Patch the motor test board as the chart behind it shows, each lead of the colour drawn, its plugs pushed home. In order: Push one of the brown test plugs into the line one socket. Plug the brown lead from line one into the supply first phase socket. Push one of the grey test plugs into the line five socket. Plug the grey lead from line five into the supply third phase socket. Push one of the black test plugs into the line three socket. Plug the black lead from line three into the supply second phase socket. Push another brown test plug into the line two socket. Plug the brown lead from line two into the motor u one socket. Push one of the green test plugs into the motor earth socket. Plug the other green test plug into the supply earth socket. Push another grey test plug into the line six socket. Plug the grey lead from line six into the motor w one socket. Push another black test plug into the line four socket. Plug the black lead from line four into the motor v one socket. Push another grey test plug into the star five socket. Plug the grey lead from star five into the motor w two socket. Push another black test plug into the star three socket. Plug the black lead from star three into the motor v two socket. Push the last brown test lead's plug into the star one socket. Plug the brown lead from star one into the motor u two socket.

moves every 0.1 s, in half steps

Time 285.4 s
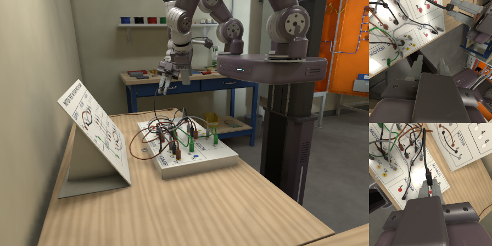C518 R469551509473583451404473508012e489435538 L496533482510586551517448584040e530426453

R596492430448506476500 L492508498
R586494438452504475500 L489524516
R569496451460504480500 L492524521
R544496468473502486500 L495518515500500500500
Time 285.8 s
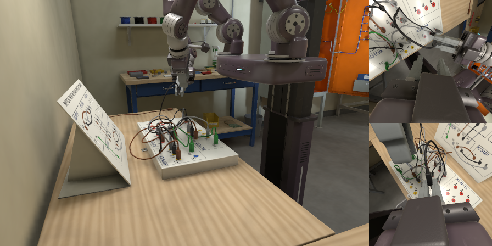C518 R489550494483563424402497519012e481447536 L494536483511583555516444581040e525430453

R525496483486500492500 L497508507
R514500492493500497500 L501502502
hold
R502500499
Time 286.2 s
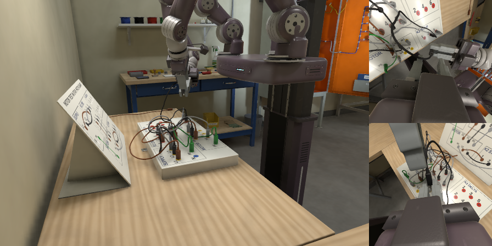C518 R493549492485558420402501520012e479451535 L493537484511583555517444581040e524431454

hold
hold
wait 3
R503500501
hold
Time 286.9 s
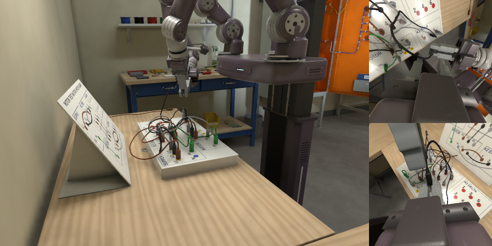C518 R493550492485558420402501520012e479451535 L493537484511583555517444581040e524431454

hold
hold
L500504504
L498512508
L493522516499502498500
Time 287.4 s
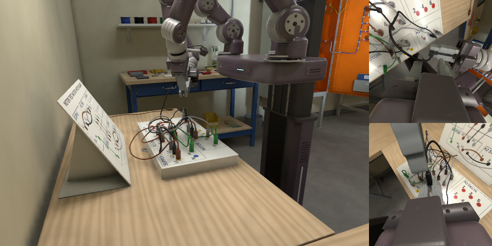C518 R493550492485558420402501520012e479451535 L493538485511583555516444581040e523432454

L492528521497502499500
L495528522
L497522518
L500514512
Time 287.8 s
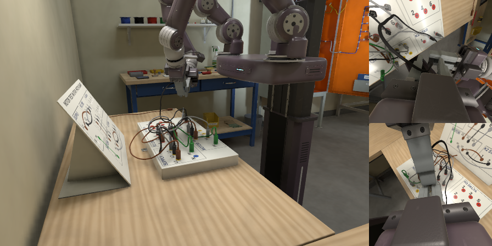C518 R492550492485558420402501520012e479451535 L491545490512583554517444581040e519437457

L501508506
hold
L503500501
L503500501500500500460
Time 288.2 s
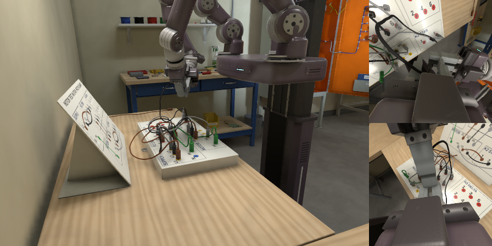C518 R493550492485558420402501520012e479451536 L491545490512583554517444581040e519437458

hold
hold
hold
hold
hold
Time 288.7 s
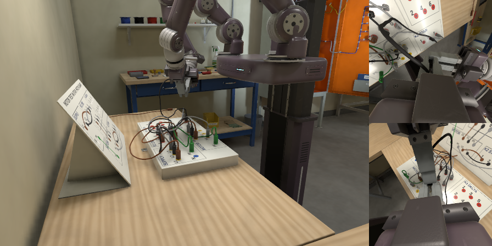C518 R493550492485558420402501520012e479451536 L491545491512583555517444581012e519438458

R503498501501500502518
hold
hold
hold
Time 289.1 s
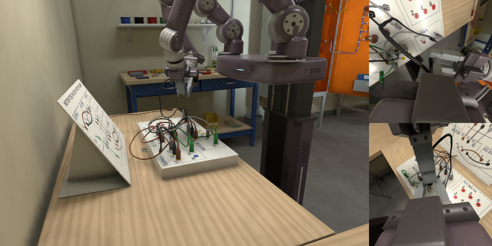C518 R493550492484558420402501520030e479451536 L491546491512583554517444581012e519438458

R502496503
R505490511
R505484532504502500500e514474538 L506502499496500500500
R501482556511506498500e533458562 L512508497488500503500e500500504
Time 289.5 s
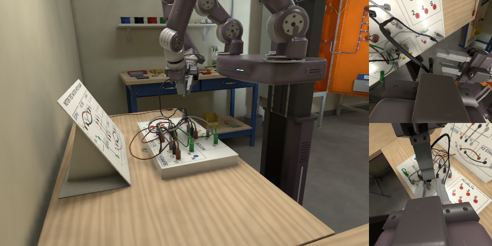C518 R493548497484560422402501521030e480448540 L491546490512584552517446583012e519437458

R496490582521512499500e551446572 L527520498475500506500e501494509
R486502604532520499500e565442568 L542534496458500507500e522482548
R478516618542526496500 L551546492445500510500
R472526627548528494500 L555556490442500512500
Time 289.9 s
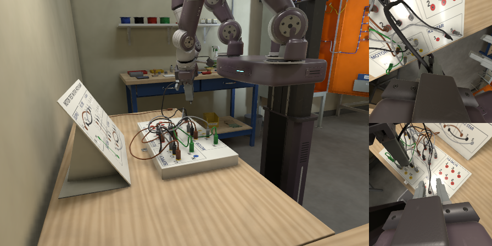C518 R489549519475577441406496535030e492438554 L500554489507597524519475595012e522435467

R470530631550530490500 L548564490451500511500
R468530632548530487500 L535570493466500509500
R470528631544530485500 L526568496478500506500
R471528630541530482500 L518558499
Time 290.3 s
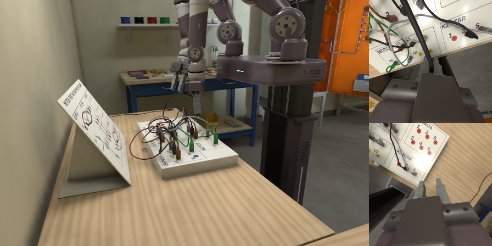C518 R482556546474593474415490551030e498433561 L507569488502600501520499598012e519442481

R476526629537534480500 L511544498496498500500
R478524628531534479500 L505526497
R478524628527536479494 L503512498
R475522628523540479500
